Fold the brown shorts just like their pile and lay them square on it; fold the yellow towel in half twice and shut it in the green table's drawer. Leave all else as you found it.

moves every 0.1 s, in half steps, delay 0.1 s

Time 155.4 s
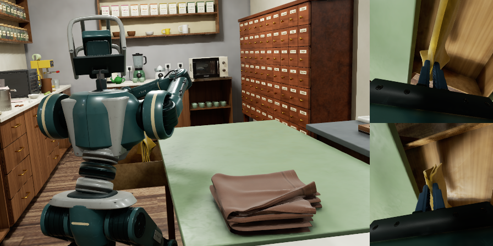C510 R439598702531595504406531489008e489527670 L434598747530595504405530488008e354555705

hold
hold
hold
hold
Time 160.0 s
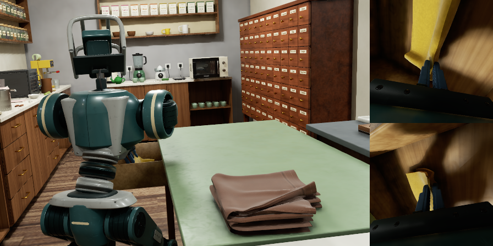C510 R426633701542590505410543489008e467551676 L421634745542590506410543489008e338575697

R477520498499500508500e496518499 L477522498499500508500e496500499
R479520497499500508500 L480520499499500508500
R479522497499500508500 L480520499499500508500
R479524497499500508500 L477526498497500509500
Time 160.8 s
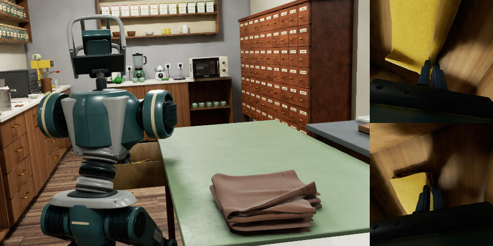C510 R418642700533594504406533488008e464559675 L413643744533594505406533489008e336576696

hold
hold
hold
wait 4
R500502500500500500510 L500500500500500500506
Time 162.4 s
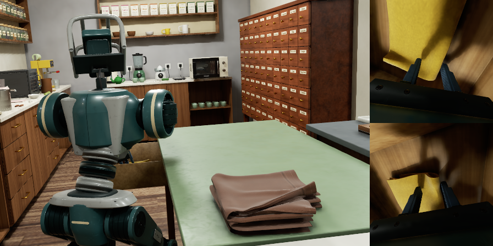C510 R417642699531595504406531488044e466560675 L412643743531595504406531488044e336576696

hold
hold
R498490500498500502500 L498490500499500504500
R496476501499500506503 L496478499499500508500
R494462501498500511500 L494462499500500510500
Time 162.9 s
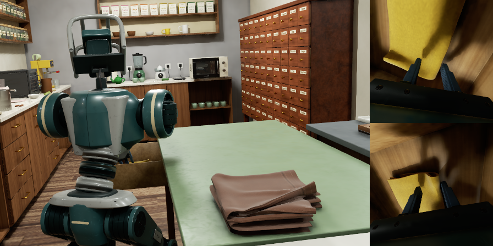C510 R416641700529596504405530488044e466560675 L411641743529596504405529488044e336575697

R494452499498500511500 L494454499498500511500
R496448499498502511500 L496448499498500511500
R500448500499500508500 L502448498497500509500
R504448501499500506500 L504448499499500508500
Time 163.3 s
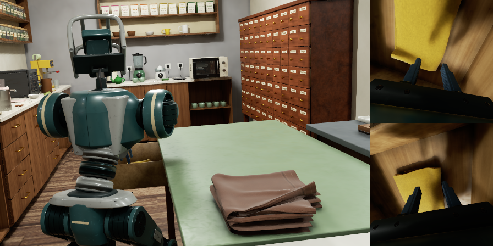C510 R415631699522598502403522488047e471555676 L410632743522597503403522488044e337571698

R506446501499500506500 L506448501499500506500
R508446501499500506500 L506446501499500506500
R508448501499500506500 L506446501499500506500
R506448501499500506500 L506448501499500506500
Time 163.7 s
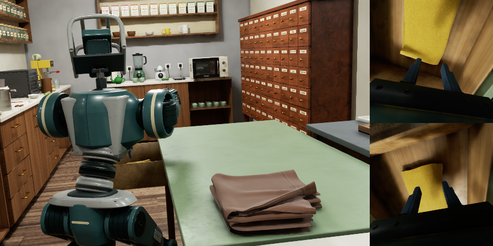C510 R417620700517598502402517488047e476549676 L412620743517598502402518487044e339565700

R506446501499500504500 L506448501499500506500e518466511
R506446501499500504500 L508446501499500506500
R508448501499500504500 L508446501499502506500
R508448501499500504500 L508448499
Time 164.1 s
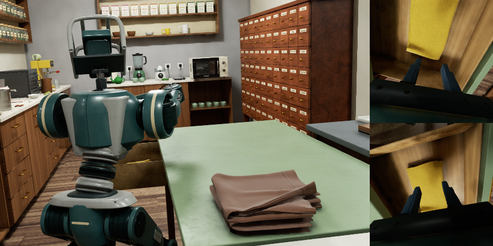C510 R418608700513599501402514488047e481543675 L413609744513599501402513487044e343559702

R508450501499500504500 L506450501501500504500
R506458501 L504460501501500504500
R504470499500500502500 L506470501499500504500
R502484500 L504484499
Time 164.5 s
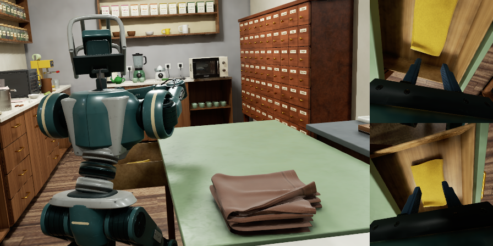C510 R420599700511599501401511488047e484538674 L415599744510599501401511488044e346554703

hold
hold
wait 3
L498502500
hold
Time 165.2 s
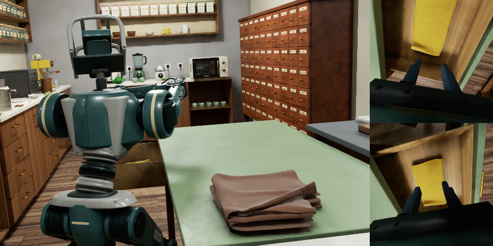C510 R420597700511599501401511488047e485537674 L415598744510600501401510488044e347553704

hold
hold
R504494499498496500503 L485496496501500496500
R508486499498492500508 L466492491502498489496
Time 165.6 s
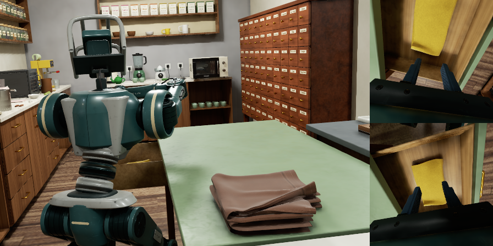C510 R420597700511599501401511488047e485537674 L415598744510600501401510488044e347553704

R514478498500488502500 L445488487501498484500
R519472493500484502506 L432486483501498482496
R523470492498484500500 L428488481501498480500
R523472490498482500506 L432492479502498477496e409508452
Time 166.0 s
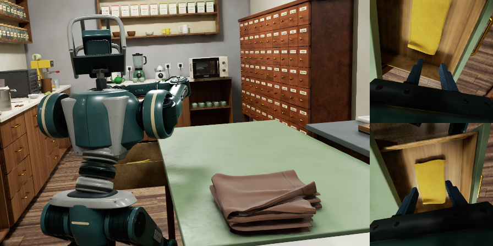C510 R423592699509600501403509478061e488536673 L403595741522598503403522486036e332555699

R526474488498482500500 L436494478502498477500e414506447
R528474487498482500506 L440496477501498480495e422506444
R528476487498480502500 L444500477500498478500
R528476485498478502506 L448502476500498476496
